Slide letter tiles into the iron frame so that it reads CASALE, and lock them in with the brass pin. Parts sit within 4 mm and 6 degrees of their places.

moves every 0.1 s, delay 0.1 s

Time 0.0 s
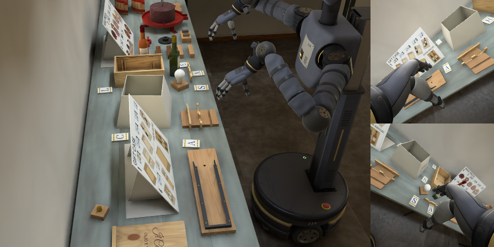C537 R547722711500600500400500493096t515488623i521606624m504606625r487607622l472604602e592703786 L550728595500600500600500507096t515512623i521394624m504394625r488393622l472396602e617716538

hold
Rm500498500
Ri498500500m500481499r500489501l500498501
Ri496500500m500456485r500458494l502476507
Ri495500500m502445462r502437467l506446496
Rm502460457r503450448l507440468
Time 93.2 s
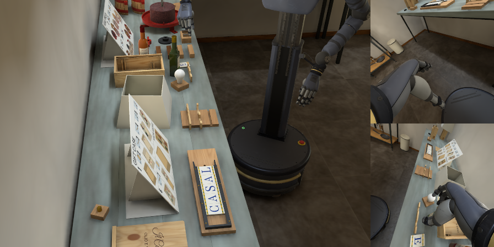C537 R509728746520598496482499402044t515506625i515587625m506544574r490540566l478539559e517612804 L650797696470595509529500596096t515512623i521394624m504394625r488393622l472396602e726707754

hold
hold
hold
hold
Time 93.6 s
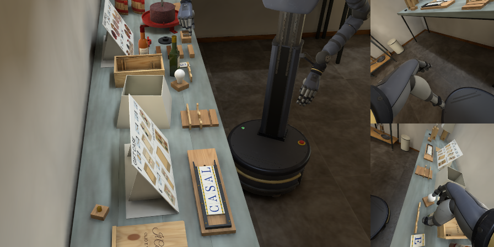C537 R509728746520598496482499402044t515506625i515587625m506544574r490540566l478539559e517612804 L651797696470595509529501596096t515512623i521394624m504394625r488393622l472396602e726707754

hold
R499504512500499500500 B500500500
R497509524500497500500
R495516533500495500500
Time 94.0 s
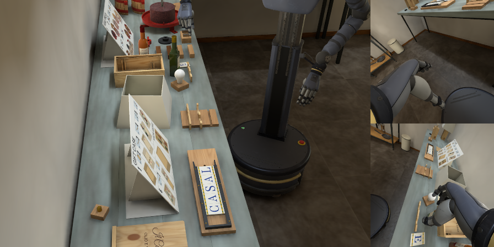C537 R508730751520598496485499401044t515506625i515587625m506544574r490540566l478539559e517612804 L651797696470595509529501596096t515512623i521394624m504394625r488393622l472396602e726707754

R494522539501495500500
R492529539501494500500
R491535535500494500500
R489541528500493500500
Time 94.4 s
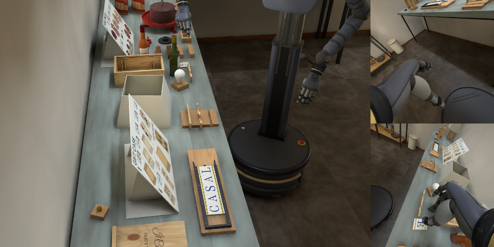C537 R505745769520598498494499400044t515506625i515587625m506544574r490540566l478539559e513622805 L651797696470595509529501596096t515512623i521394624m504394625r488393622l472396602e726707754

R488545521500493500500
R488546512500493500500
R488545505501492500500
R489539500501493501500
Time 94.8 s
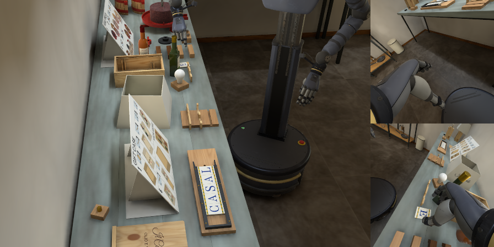C537 R500763774521598500505499400044t515506625i515587625m506544574r490540566l478539559e504641799 L651797696470595508529501596096t515512623i521394624m504394625r488393622l472396602e726707754

R492531497500494501500
R494522497500496501500
R497514498501497500500
R498508499
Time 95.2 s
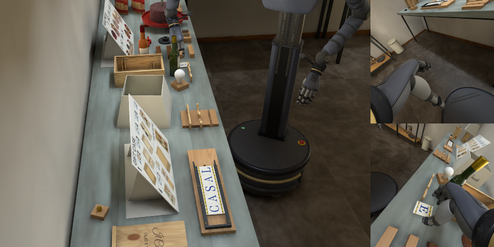C537 R497774773520598502512499401044t515506625i515587625m506544574r490540566l478539559e500652793 L651797696470595509529501596096t515512623i521394624m504394625r488393622l472396602e726707754

hold
R500501500
hold
hold
hold
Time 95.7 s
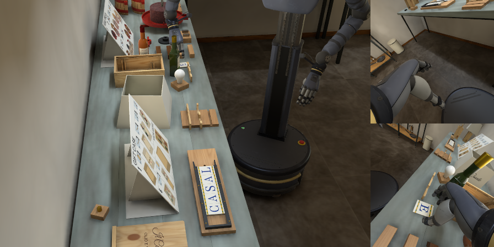C537 R497775773520598502512500401044t515506625i515587625m506544574r490540566l478539559e500653793 L651797696470595509529501596096t515512623i521394624m504394625r488393622l472396602e726707754

R498509497499497501500
R497519495499493501500
R497526495500493500500
R497529496500495500500
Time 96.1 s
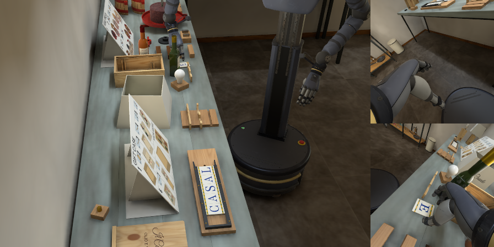C537 R495784771519598503521499402044t515506625i515587625m506544574r490540566l478539559e499661788 L651797696470595509529501596096t515512623i521394624m504394625r488393622l472396602e726707754

R499526498500497500500
R500520499
R500513500
R500507500t500502499i500496500
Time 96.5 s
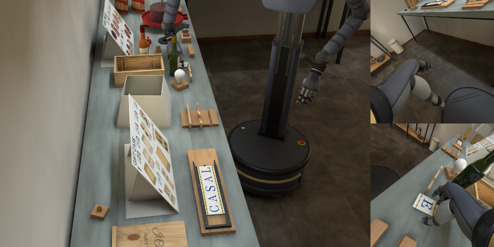C537 R495791771519598503522499403044t515506625i515587625m506544574r490540566l478539559e499671783 L651797696470595509529501596096t515512623i521394624m504394625r488393622l472396602e726707754

R499504500t500510499i500488500
R500504499i500488500
R501504499t499512500i500489500
Rt499513500i500502500
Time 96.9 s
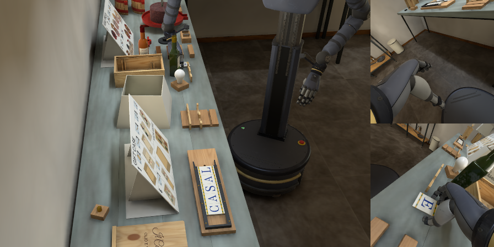C537 R495792771519598504522500402036t516510624i515577626m506544574r490540566l478539559e500672783 L651797696469595509529501596096t515512623i521394624m504394625r488393622l472396602e726707754

hold
Rt499507500i500499500
Rt500503500i501491499m500500499r500500499
Rt500509499i501484498m500500497r500500497l501500497
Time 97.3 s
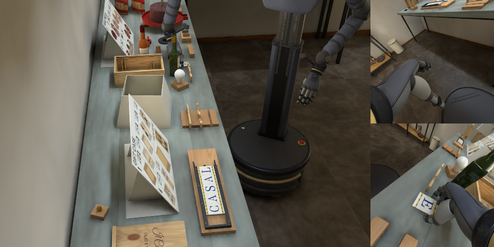C537 R495792771519598504522500402031t515514624i515577625m506544574r490540566l478539559e500671783 L651797696469595508529501596096t515512623i521394624m504394625r488393622l472396602e726707754

R501502498t501514498i502482497
R502493500499501499500t500515498i501486497m500500497r500500497
R503482501499504499500t500517498i501486497m500500497r500500497l501500498
R502473503499505500500t501519497m500500497l501500498
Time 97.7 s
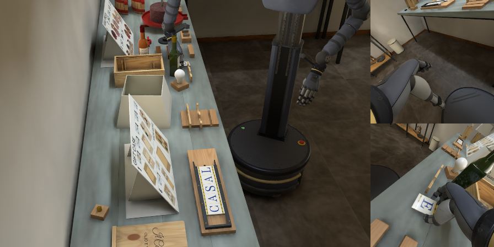C537 R495788771519598503520500402030t515514624i515573625m506544570r490540562l479539556e499667785 L650797696470595509529501596096t515512623i521394624m504394625r488393622l472396602e726707754

R503469503499505500500i502485497m500500497r500500497l500500498
R504469503500507500500t501518497m500500497r500500497l500500498
R507469503500509500500t501516498m500500497l500500498
R517469505500511500500m500500497r500501498l500501498
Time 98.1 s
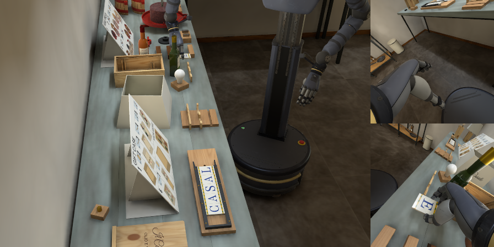C537 R498773773519598501507499400030t515514624i515574625m506544566r491540559l479539553e500653793 L651797696470595509529501596096t515512623i521394624m504394625r488393622l472396602e726707754

R528469506500513500500e512464523
R536471508500511499500t501517498m500501498r499501498l500501499
R540473508
R534473503500497500500
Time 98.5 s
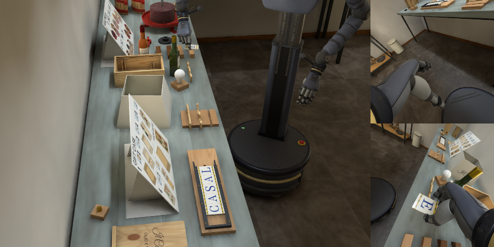C537 R512762776519598498494500400030t515514624i515574625m506545564r490541557l479541552e506638802 L651797696470595508529501596096t515512623i521394624m504394625r488393622l472396602e726706754

R525472492500491500500m500500499r500502499l500501499
R518472479500486499500
R513471469500484499500
R509474466500486499500
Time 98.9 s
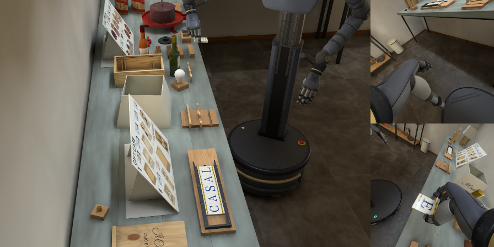C537 R521748766519598503516500401030t515514624i515574625m506545563r490543556l478542551e509625803 L651797696470595508529501596096t515512623i521394624m504394625r488393622l472396602e726706754

R506479469500488500500
R504485476499491500500
R502490483499494499500
R500495491
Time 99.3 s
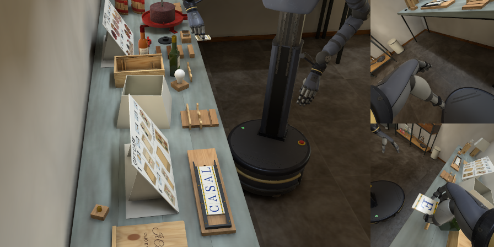C537 R523742756519598505528499404030t515514624i515574625m506545563r490543556l478542551e509620798 L651797696470595509529501596096t515512623i521394624m504394625r488393622l472396602e726706754

hold
hold
hold
B502500501
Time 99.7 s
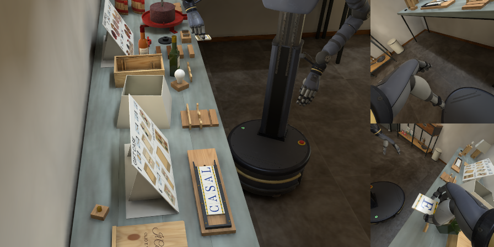C537 R523742756519598504528499404030t515514624i515574625m506545563r490543556l478542551e509620797 L651797696470595509529501596096t515512623i521394624m504394625r488393622l472396602e726706754

B507500504
R500500499 B515500509
B523500514
B530501520
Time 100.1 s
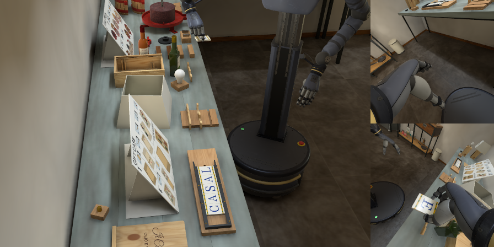C537 R521742749519598504529499404030t515514624i515574625m506545563r490543556l478542551e505620789 L650797692469595508527501596096t515512623i521394624m504394625r488393622l472396602e724706750

B537501525
R500500497 B544501526
B550501528
B555502532
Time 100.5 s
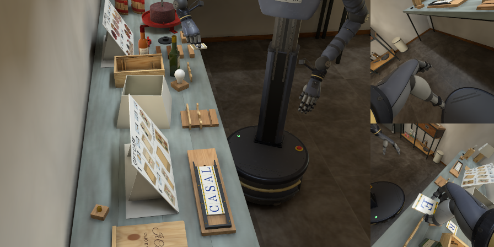C537 R514742722519598506537499407030t515514624i515574625m506545563r490543556l478542551e496620761 L648797675469595505519501598096t515512623i521394624m504394625r488393622l472396602e717706740

B560502535
B564502536
B566503537
B568503539
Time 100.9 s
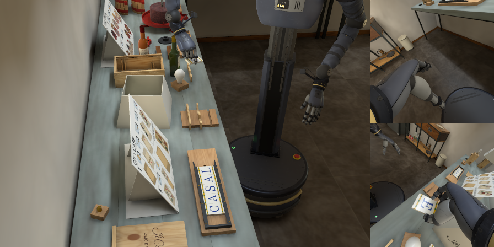C537 R509742677518598508548499413030t515514624i515574625m506545563r490543556l478542551e487620719 L647797647469595501506501600096t515512623i521394624m504394625r488393622l472396602e708706723

B570503538
Rt502517497 L501500500 B570503538
B569503538
B568503537
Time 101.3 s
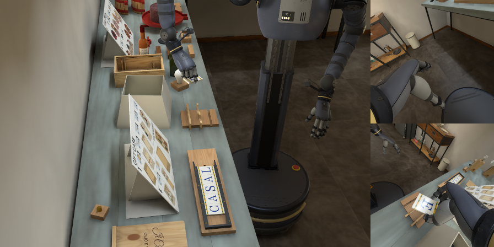C537 R509742633517598511559499419030t516514624i515574625m506545563r490543556l478542551e482620672 L650797620469595498494501600096t515512623i521394624m504394625r488393622l472396602e701706703

B565503536
B562502534
B558502530
B553502529
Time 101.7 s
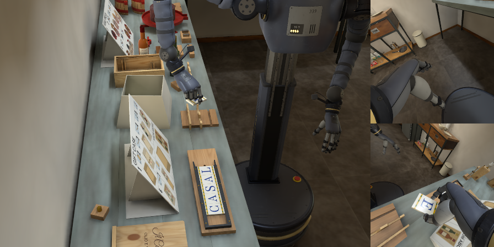C537 R513742599515598512566499425030t516514624i515574625m506545563r490543556l478542551e482620630 L654797600469595495485500599096t515512623i521394624m504394625r488393622l472396602e697706684

B547502527
B542501522
B535501518
B528501515
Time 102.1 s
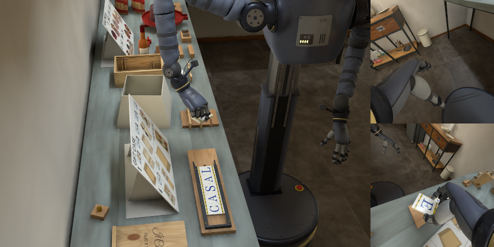C537 R518742572514598514571499430030t516514624i515574625m506545563r490543556l478542551e485620601 L659797584469595493478500597096t515512623i521394624m504394625r488393622l472396602e696706671

B520501511
B512501506
R499499503 B505501502
B505501495
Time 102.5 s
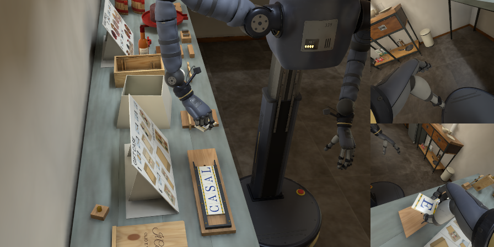C537 R520742564514598514573499432030t516514624i515574625m506545563r490543556l478542551e487620592 L660797578469595492476500597096t515512623i521394624m504394625r488393622l472396602e696706667

B511500485
B520500473
L500501496 B528500461
R500501496 B535499450
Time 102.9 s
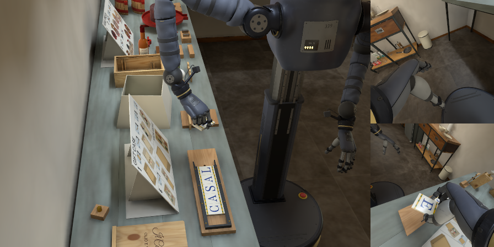C537 R517742564515598512568499427030t516514624i515574625m506545563r490543556l478542551e486620593 L658797568469595493482501598096t515512623i521394624m504394625r488393622l472396602e699706654

B542498439
B547497431
R500500501 B551496426
B554496423
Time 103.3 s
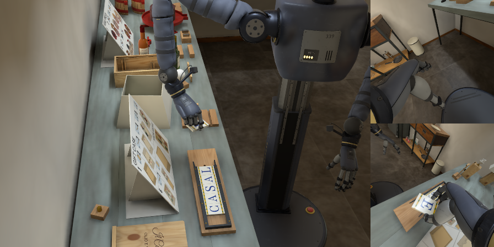C537 R509742564517598509553499415030t516514624i515574625m506545563r490543556l478542551e484620599 L649797541468595500502501600096t515512623i521394624m504394625r488393622l472396602e705707617

R499500499 B557496422
B558495420
B557495420
B554495425
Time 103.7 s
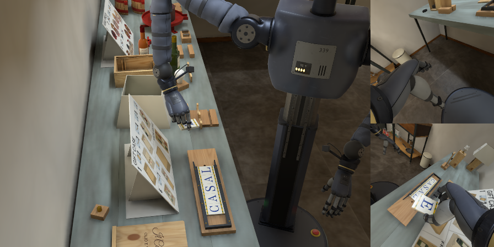C537 R500742566519598505531499405030t516514624i515574625m506545563r490543556l478542551e484620606 L629797510469595508526500597096t515512623i521394624m504394625r488393622l472396602e703707570

B551496431
B547496438
B542497445
B536497454
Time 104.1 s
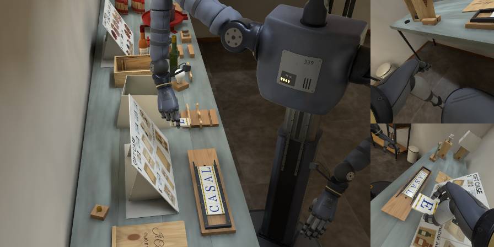C537 R491742570520598501509499400030t516514624i515574625m506545563r490543556l478542551e485620612 L606797487472595514546500589096t515512623i521394624m504394625r488393622l472396602e692707533

B529498464
R501500501 B521498474
B512498485
R501499500
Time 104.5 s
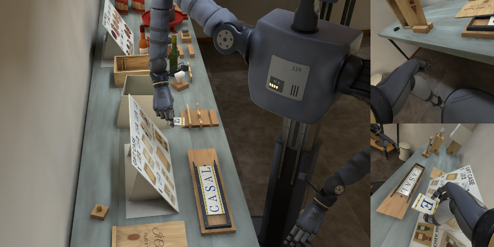C537 R488742570520598499502499400030t516514624i515574625m506545563r490543556l478542551e486620614 L597797480473595516552500585096t515512623i521394624m504394625r488393622l472396602e685707517

hold
Rt500516498
L501500500
hold
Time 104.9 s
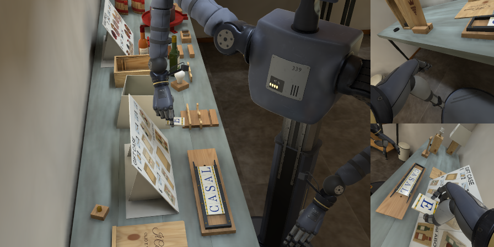C537 R489742571520598499502499400030t515514624i515574625m506545563r490543556l478542551e485620614 L598797480473595516552501585096t515512623i521394624m504394625r488393622l472396602e685707517

Rt501517497
hold
hold
R505510501500499500500 B500500500
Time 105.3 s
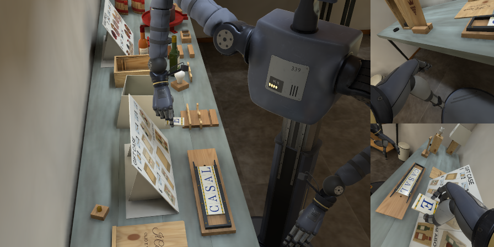C537 R489742571520598499502499400030t515514624i515574625m506545563r490543556l478542551e485620614 L597797480473595516552501585096t515512623i521394624m504394625r488393622l472396602e685706517

R510523501501497500500
R514534501501496500500
R518540503500496500500
R523542503500496500500
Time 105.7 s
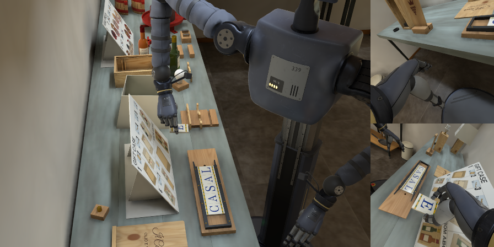C537 R496758572520598501508499400030t515514624i515574625m506545563r490543556l478542551e481634615 L597797480473595516552501585096t515512623i521394624m504394625r488393622l472396602e685706517

R528541502500496500500
R533534501
R536527500
R534519499
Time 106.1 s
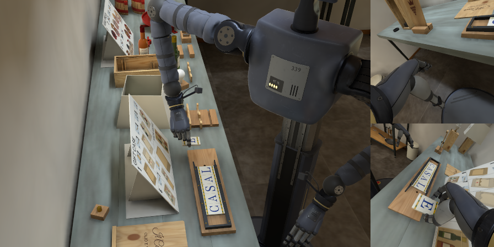C537 R511773572520598501511499401030t515514624i515574625m506545563r490543556l478542551e477650613 L597797480473595516552501585096t515512623i521394624m504394625r488393622l472396602e685706517

R530512499500499500500
R522507500
R514504500
R508502499
